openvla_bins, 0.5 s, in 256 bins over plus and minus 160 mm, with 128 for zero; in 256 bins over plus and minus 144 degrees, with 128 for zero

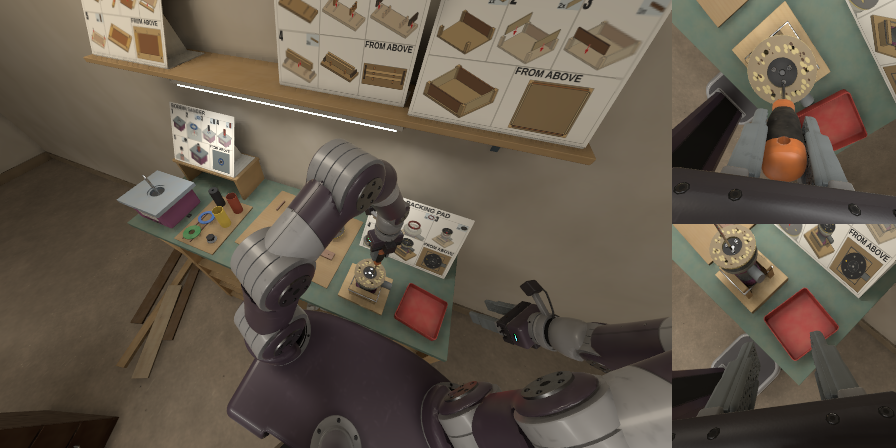R 383 228 581, -29 10 95, 87 -39 31, 50. L 143 99 736, 0 60 80, 96 -23 17, 33. Base. Camera 977, 0 -61 -80

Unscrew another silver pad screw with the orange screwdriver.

128 128 128 128 128 128 136 129 132 131 128 150 158 1 128 128 128
